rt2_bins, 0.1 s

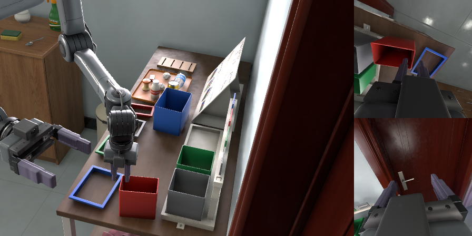R 438 -246 1286, 100 0 -4, 0 -100 0, 94. L 357 64 939, -1 0 -100, -92 -40 1, 29. Base. Camera 815 -651 1797, -30 75 -59, 90 44 9

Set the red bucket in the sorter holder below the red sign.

0 128 128 128 128 128 128 0 128 128 118 128 127 128 176 128 128 128
